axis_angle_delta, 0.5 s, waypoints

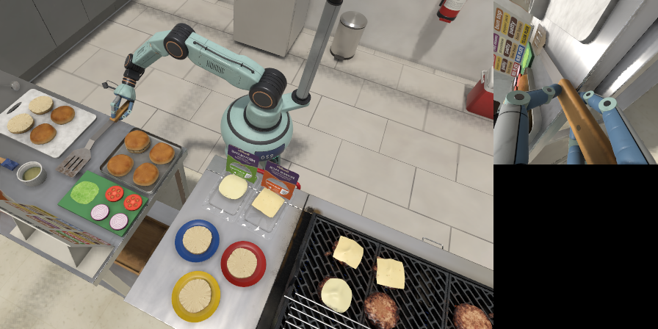R -299 -591 -10, 63 -55 -55, -41 36 -84, 15, tips 0 -33 145, 4 5 145, -7 4 146. Base. Camera 790 -442 1121, -49 24 -84, 35 93 5

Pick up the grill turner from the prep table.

position: 0.5 0.0 5.2; rotation: -0.45 -0.89 0.05 0.1; gripper: 0.2; thumb: 0.0 0.5 -0.1; index: -0.8 -0.6 -0.5; middle: 1.2 -0.7 -0.6
base: 0.0 0.0 0.0
